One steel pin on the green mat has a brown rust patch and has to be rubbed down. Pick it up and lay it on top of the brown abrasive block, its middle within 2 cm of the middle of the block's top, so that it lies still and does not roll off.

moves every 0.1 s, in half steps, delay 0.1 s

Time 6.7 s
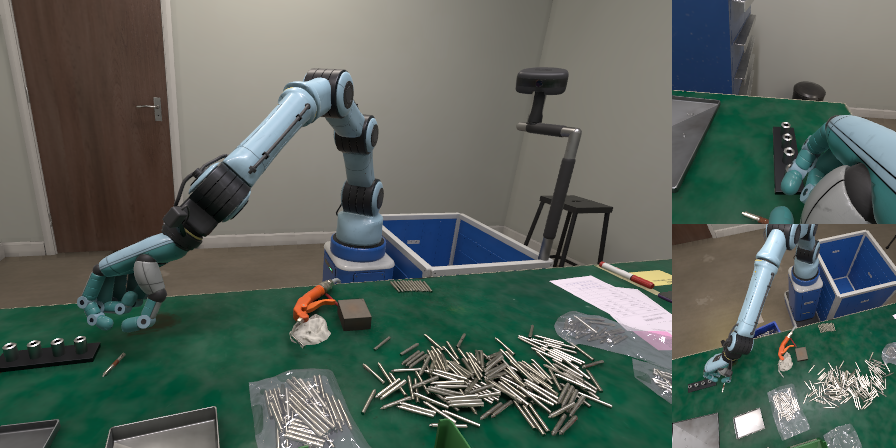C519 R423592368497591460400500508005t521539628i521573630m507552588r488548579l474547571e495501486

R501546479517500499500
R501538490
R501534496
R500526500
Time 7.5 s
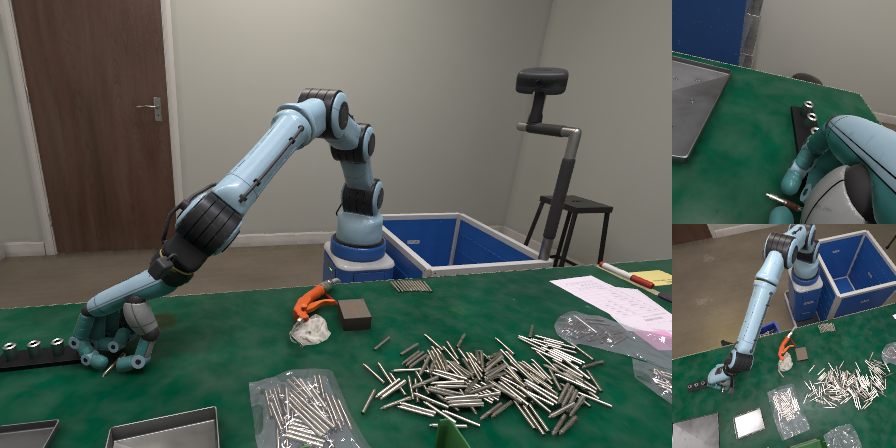C519 R423603363498596471400500507005t521539628i522572629m507552588r488548579l474547571e493511476

hold
Rt500503500i500497500
Rt500504500i500495500
Rt500504500
Rt500503500i501495500
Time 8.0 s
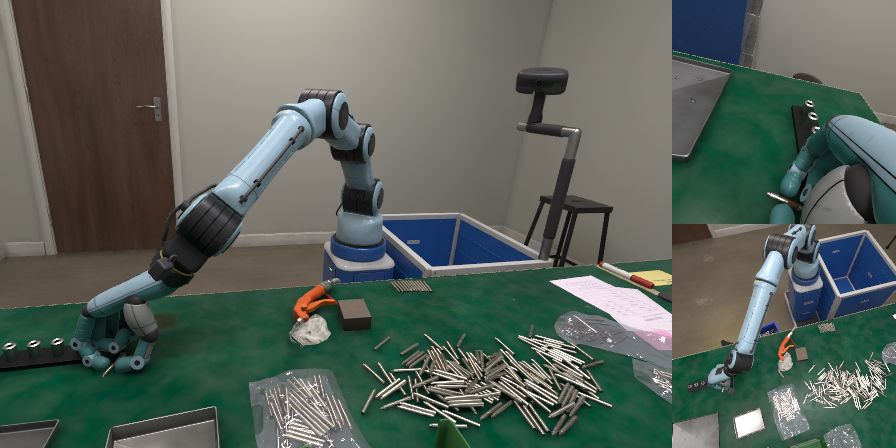C519 R423604363498596471400500507001t521542628i522569630m507552588r488548579l474547571e493511476

Rt500503500i501495500
Ri501495500
Rt499503500i500495500
Rt500503500
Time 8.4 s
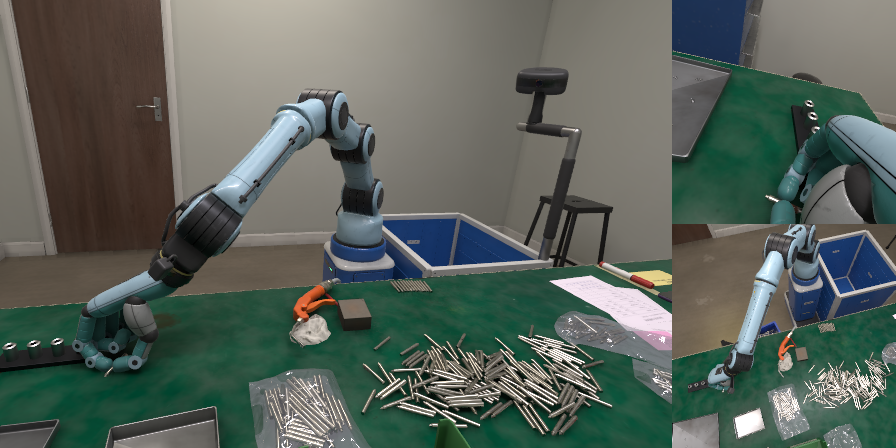C519 R423604363498596471400500508000t521545628i523564630m507551588r488548579l474547571e493511476

Rt500499500i500499499
Rt500502499i500497498m500500498r500500498l501500499
Ri501497497m500500496r500500496l501500497
Rt500503499
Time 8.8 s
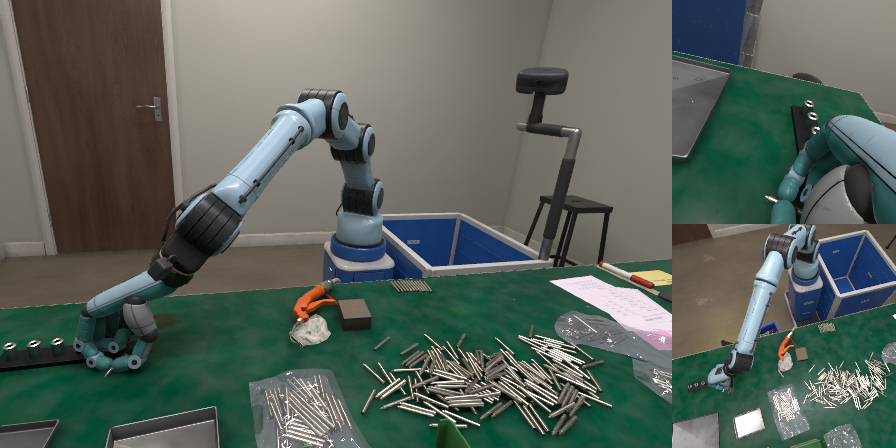C519 R423604363498596471400500508000t521545627i522563630m507552587r488548578l475547570e492511476

Ri501497499m500500496r500500496l501500497
Rm500500496r500500497l501501497
Rm500500496r500500497
Rm500500496r500501497l500500497
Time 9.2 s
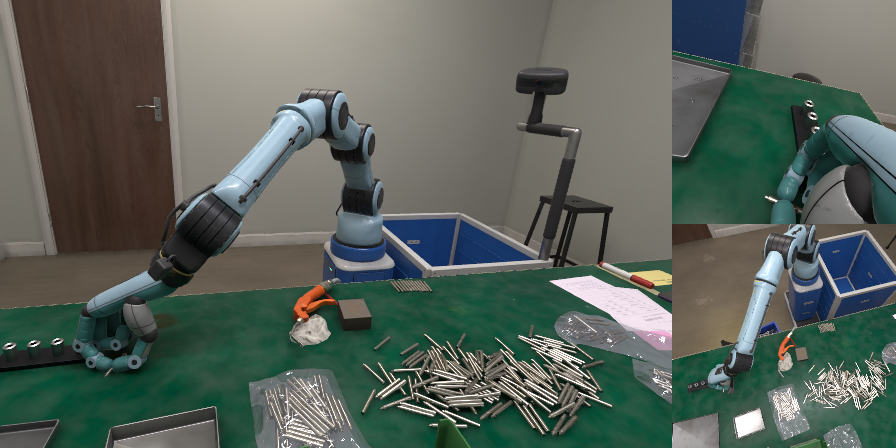C519 R423604363498596471400500508000t521545627i523563630m507552582r488548573l475548566e492511476

hold
Rm500501497r500501497l500501497
R499502502
R499496502
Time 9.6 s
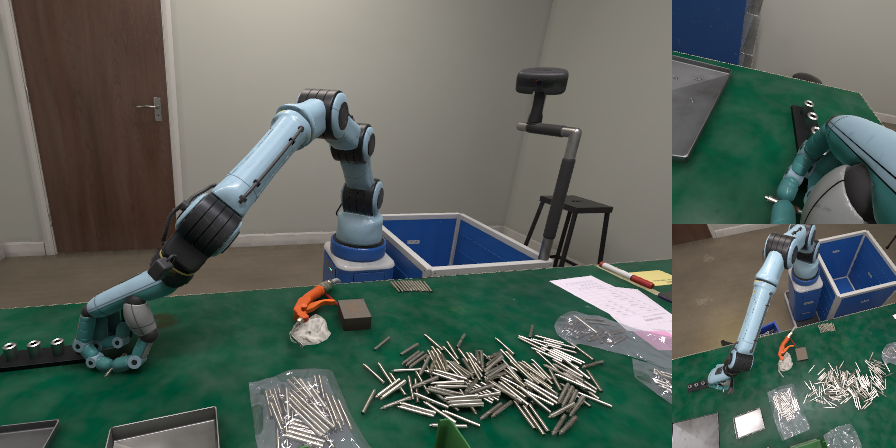C519 R423604363498596471400500508000t521545628i523563630m507552578r488549570l475548563e492511476

R499488502r499502499
R500480500
R502472501t500502499i500498499
R506464502498502499500m500500502r500500501l500500501
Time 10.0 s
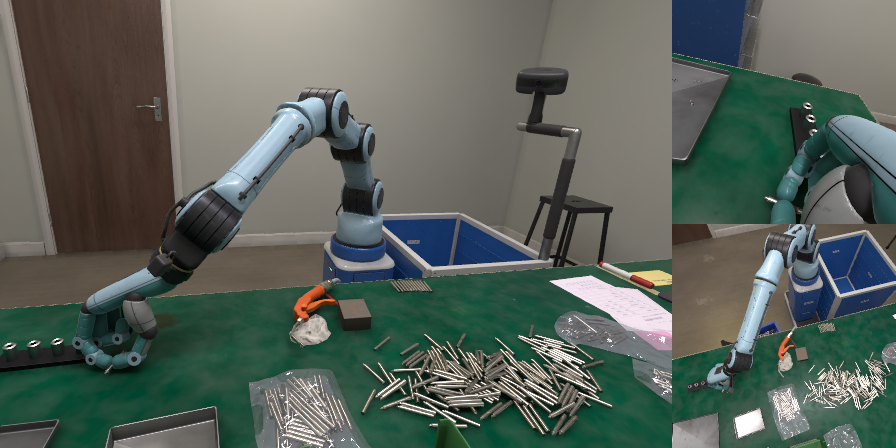C519 R423602363498596471400500508000t521545628i523563630m507553577r488550569l475549562e493510476

R513456506496502501500m500500503r500499502l500499502
R526440515487506502500r500499502
R543430527478508503500m500500502r500499502l501499502
R564424541468510506500
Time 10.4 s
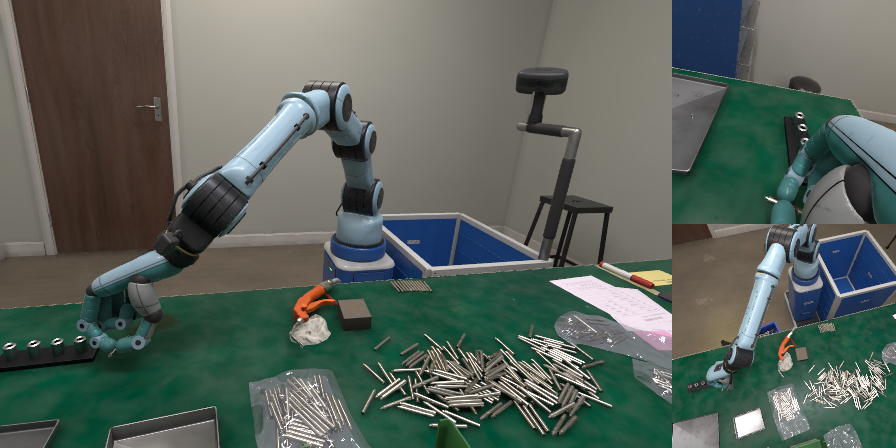C519 R425594364497594467400500510000t521545628i523563630m507553580r488549571l474548564e494506479

R583430549462510506500
R597442556458510507500
R604454561456512506500
R611468565457512509500e570454593
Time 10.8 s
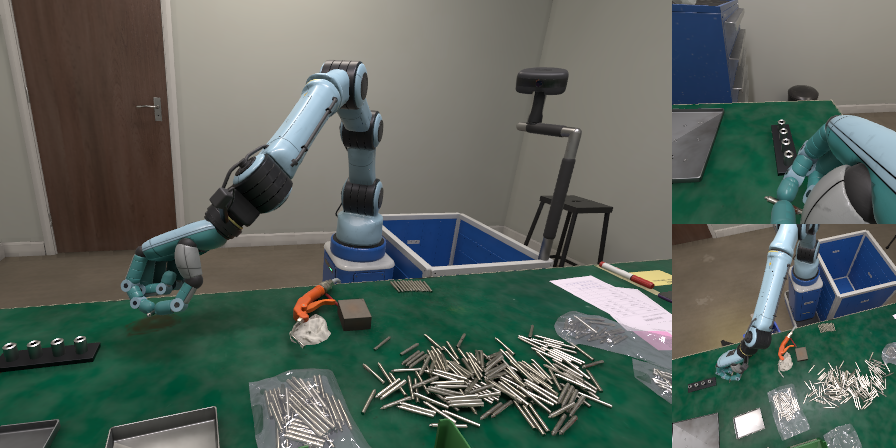C519 R439582372490584447401499516000t521545628i523563630m508552580r488549572l475547565e504494493

R613476566459512507500t500503499i500497499
R602484560468510506500m500500499r500501499l500501499
R584490550477508505500t501504498i501496498r500501498
R573494542484508503500t501505498m500500498l500501498e538504551
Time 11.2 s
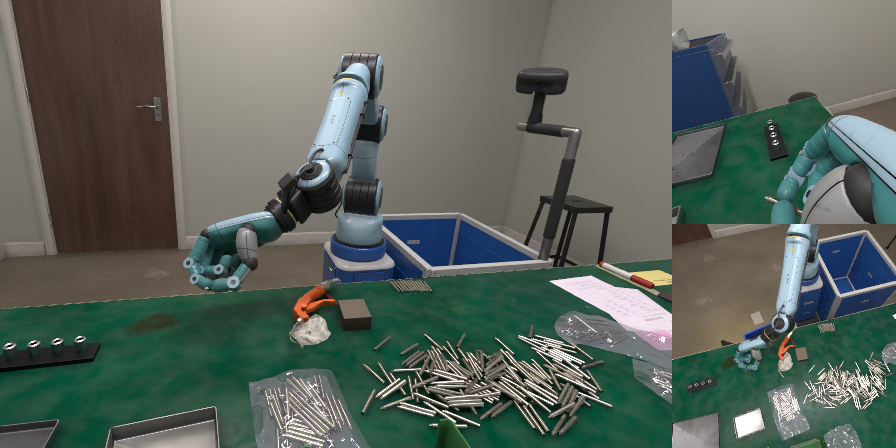C519 R456578381483570431403498522000t521545628i522563630m508552580r488550571l474548564e515487508

R574496542487508502500m500500498r500501498e538524557
R590496552490510503500t500504498e543540572
R606498561496512501500t500503499i500497499e544538574
R615502566503512499500m500500502r500499501l501500501
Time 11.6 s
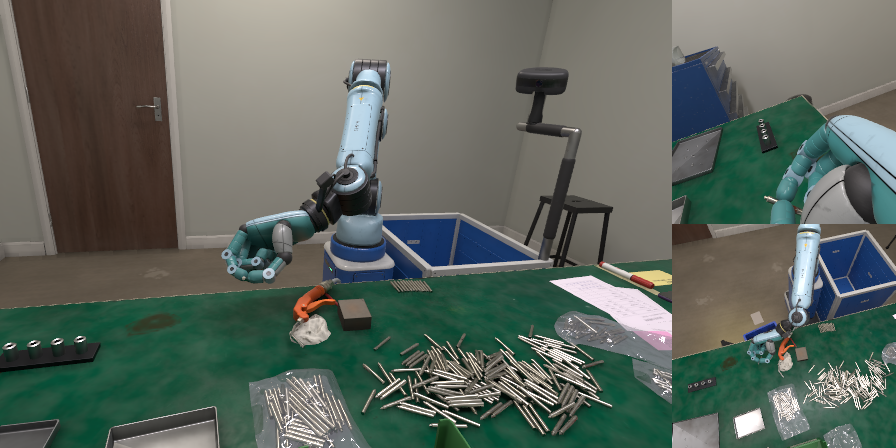C519 R469577389478565427404498527000t521545628i523563630m508552578r488551569l474549563e522490518

R619504568508514496500r500499502l501499502
R619506568515514492500i500497498
R617506567522514491500t501504498
R615508566527512488500r500500499l500501499
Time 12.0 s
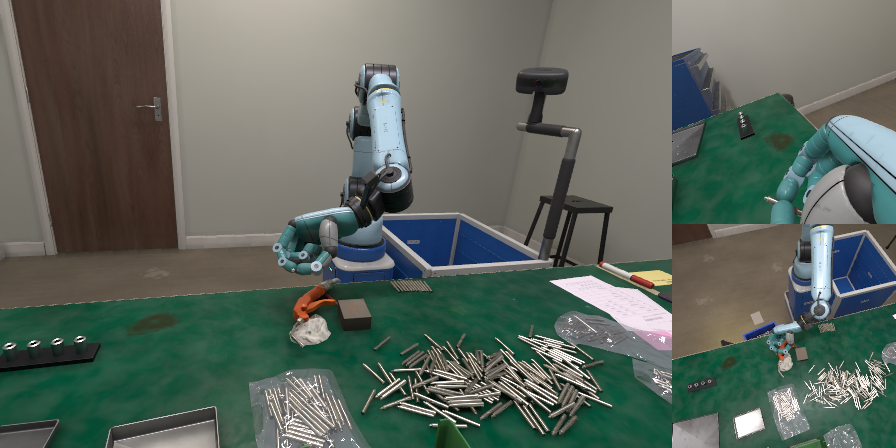C519 R489577400474568431406499535000t521545628i522563631m508552580r488550571l475548565e529492527

R615508565527512488500t501505497i501496497m500500499
R615512565525512487500m500500498r500501498l500501498
R610512561521512488500
R598512554516510491500m500501498r500501498
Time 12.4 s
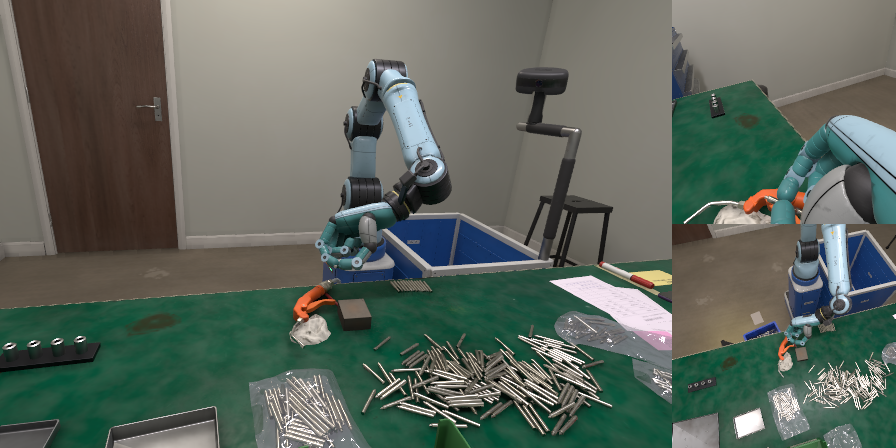C519 R508579412473578443409499542000t521545628i522563630m508552578r488550570l474549563e534488530

R574508542511508493500
R542504525
R518502510
hold
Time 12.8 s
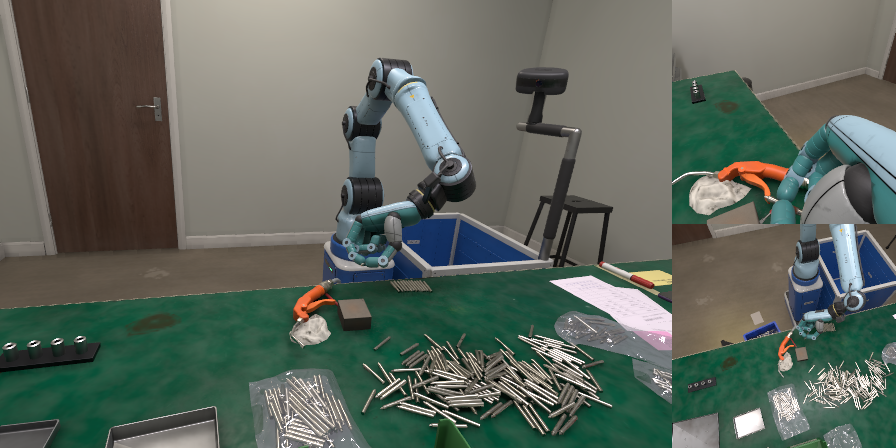C519 R519581419474581448411500545000t521545628i522563630m508553577r488551568l474549562e537487531

Rt500503498i500497498
Rt500503499i500497499m500499502r500499501l501500501
R501500498m500499503r500499502l501499502
R495504484508500496500r500499503
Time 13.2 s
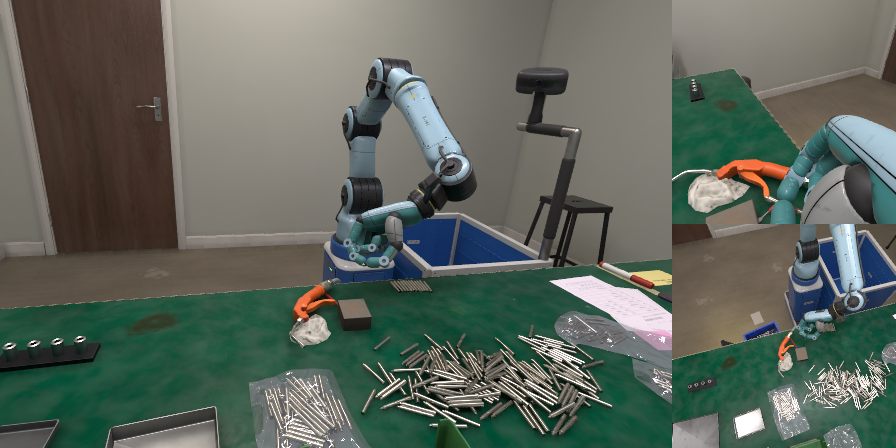C519 R519581419474582449411500545000t521545628i522563630m508553578r488550569l475549563e537487531

R489508465516500491500m500500502
R480518440528500486500
R476524427534500482500
R476536427536500482500
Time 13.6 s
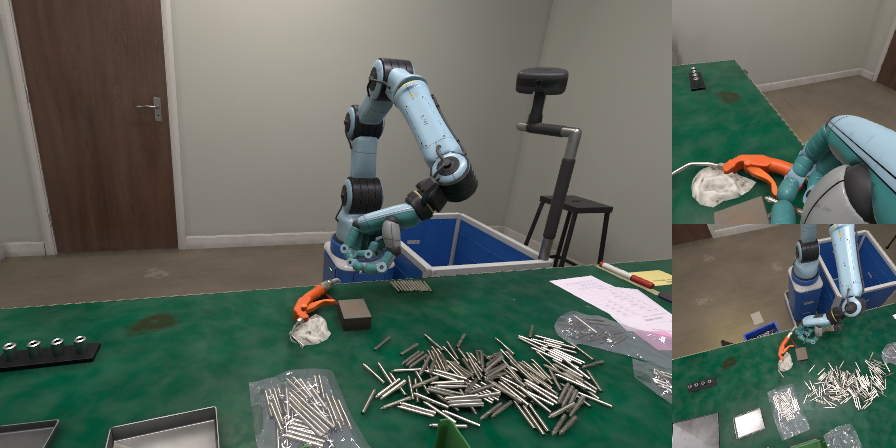C519 R518583413478588458411500546000t521545628i522563631m508552580r489549571l475548564e537488525

R479542438531500483500
R485544457525500487500
R492540474518498491500t501503498i501496498
R496534488510498495500t501504498r499500499
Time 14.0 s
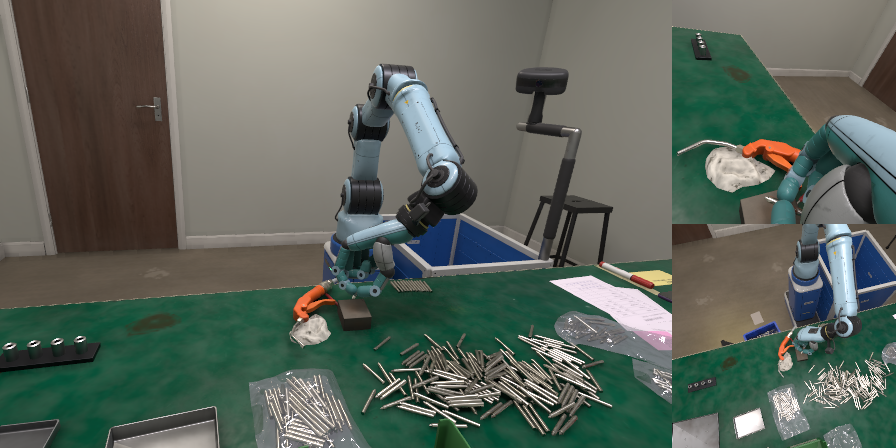C519 R515590404487596474411500546000t521545628i522563631m508552580r489549571l475548564e537493508

R499530496t501503498i501497498
R498524499t500503498
R500518500r500500501l500500501
hold
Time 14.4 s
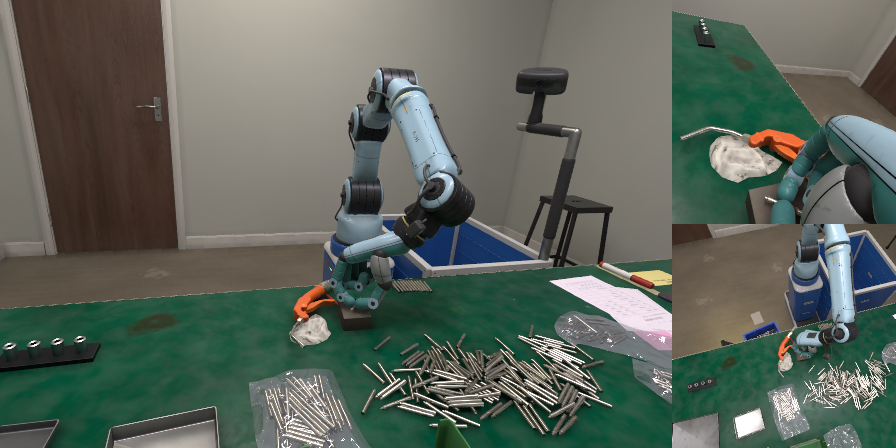C519 R515595403488597477411500545000t521545628i523563630m508552580r488549571l475548564e537495504

R500506500
hold
hold
R500498500t500502499i500498499
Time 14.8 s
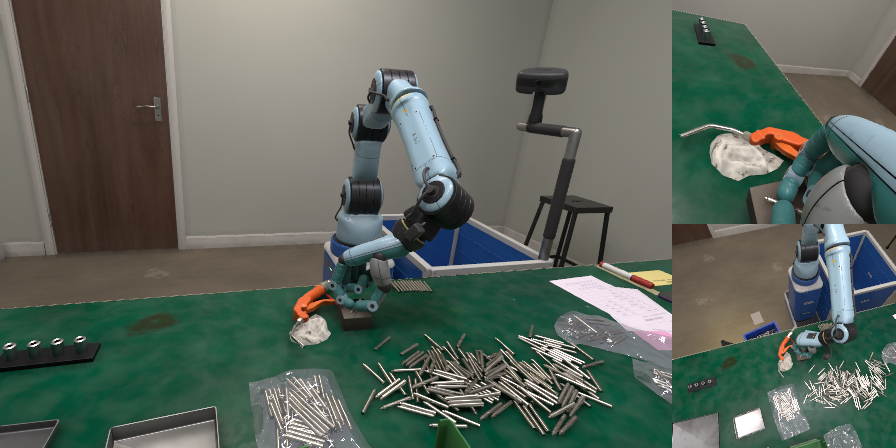C519 R514596403488597477411500545000t521545628i523563630m508552580r488549572l474548565e537496504

Rt500501500i500499500
Rt500499500i500501500
hold
Rt500499500i500501500
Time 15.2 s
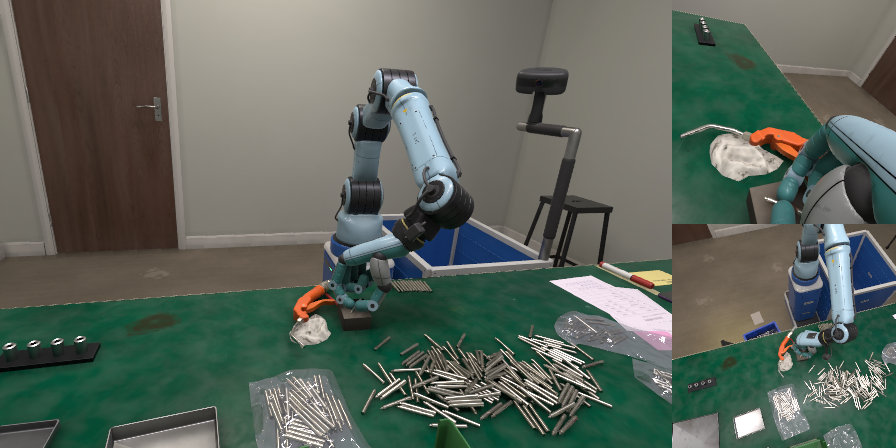C519 R514596403488597477411500545000t521545628i523563630m508552580r488549572l474548565e537496504

Rt500497500i500504500m500500502r500500501l500500501
Rt500494500i499508500m500499504r500499503l500499503
Rt500491500i498510499m500499506r500498504l501498503
Rt500494500m500500505r500498504l501499503
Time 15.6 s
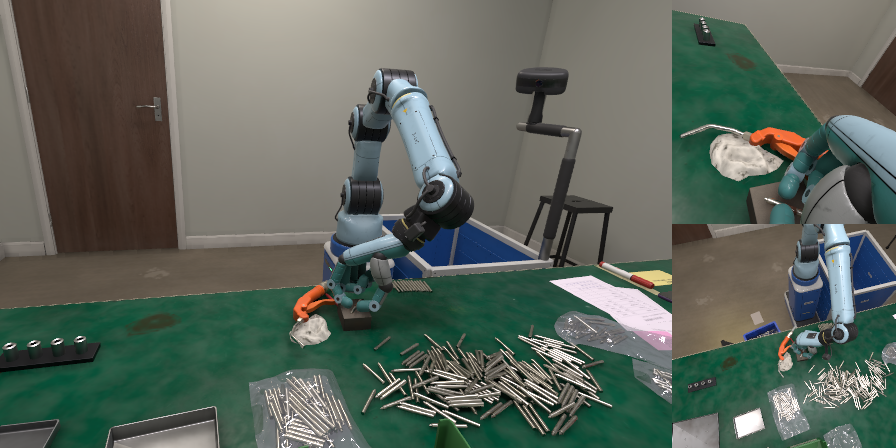C519 R514596403488597477411500545003t521540628i522569630m508552583r488549574l474547567e537496504

Rt500498500r500500502
Rt500501500i500501500m500500502r500500502l500500502
Rl500500502
R500492500t500497500i500504500r500500502
R500480500t499493500i499507500
R504462508496500501500t499490500i499510500
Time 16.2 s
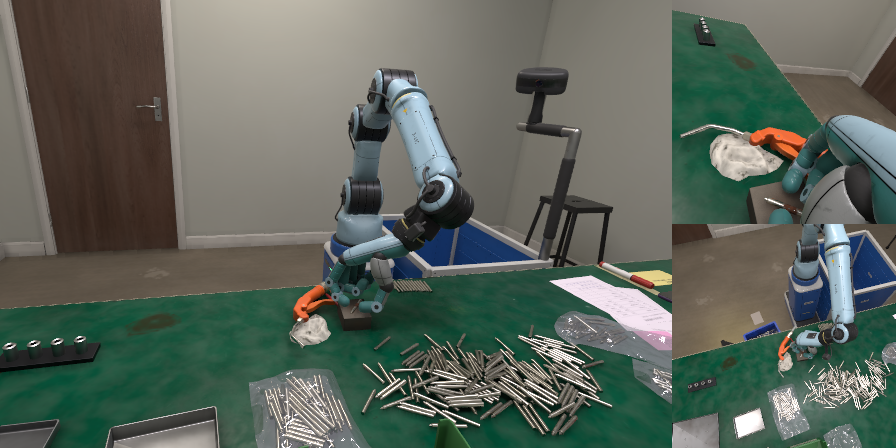C519 R514596403488597477411500545009t521537628i521575629m508551588r488547578l474546571e537496504

R509446516490500505500t499489502i499509500
R521434537482500511500t499493500i499506500
R534432560474500514500
R544436581467502516500
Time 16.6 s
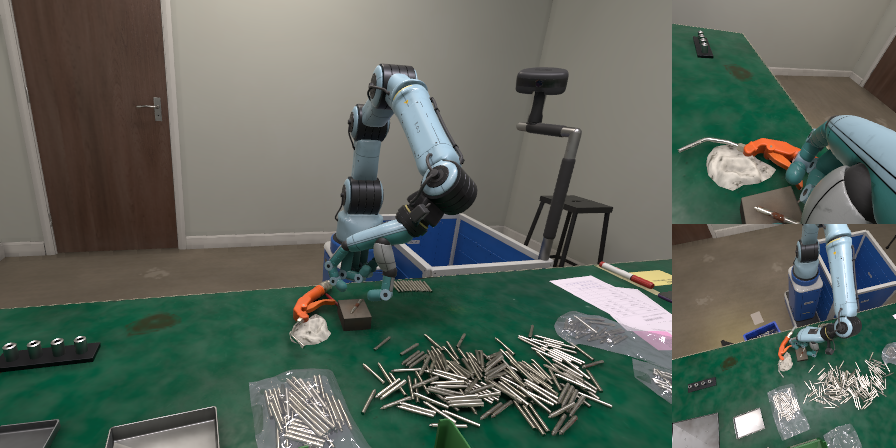C519 R516588405486595472411500545027t519524629i520586629m508551588r488548579l474546571e537492509

R551444593464500518500
R549454591467500516500
R544464582474500514500
R533476560482502511500
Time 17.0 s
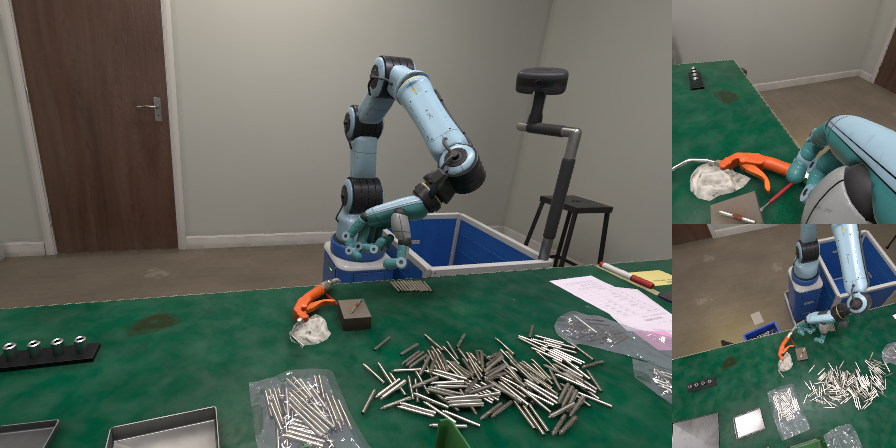C519 R523578418477586454411500545028t519524628i519587629m508551588r488548579l474546571e538486529

R518486534490502505500
R508496513
hold
hold
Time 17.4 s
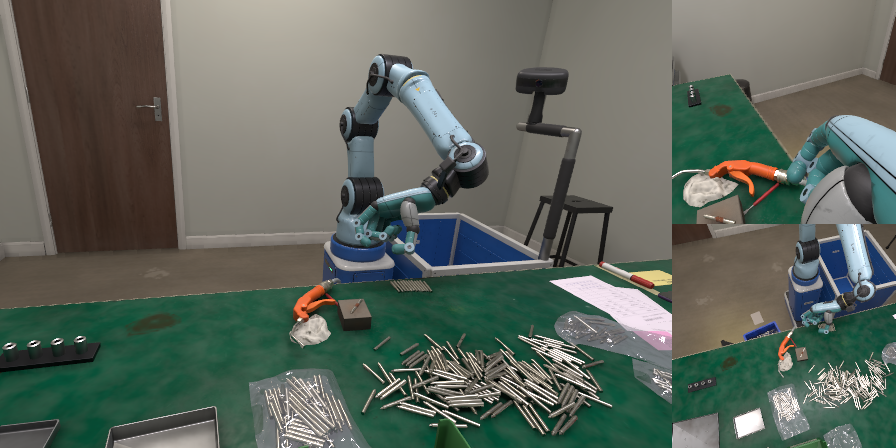C519 R527574426473581447411500545028t519524628i519587629m508551588r488548579l474546571e538484537

hold
hold
hold
hold
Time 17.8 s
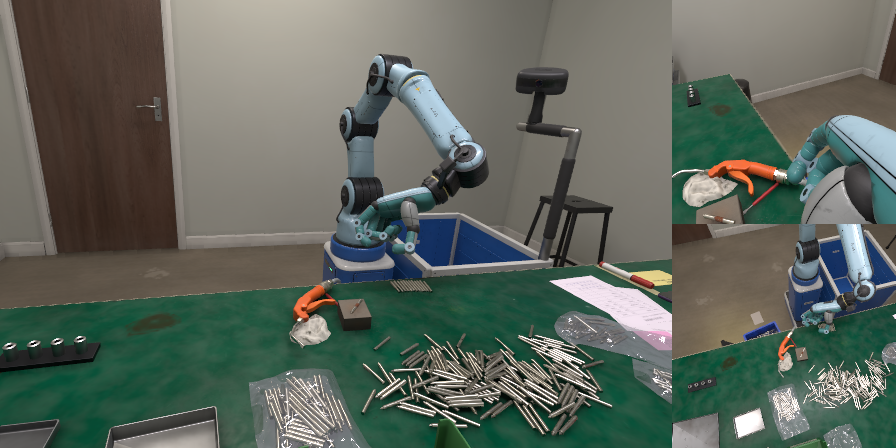C519 R527574426473581448411500546028t519524628i519587629m508551588r488548579l474546571e538484537

hold
hold
hold
hold
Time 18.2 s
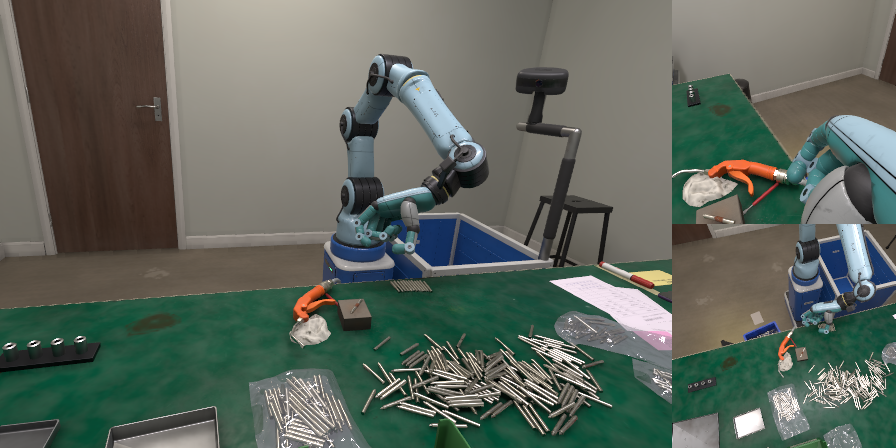C519 R527574426473581448411500546028t519524628i519587629m508551588r488548579l474546571e538484537

done
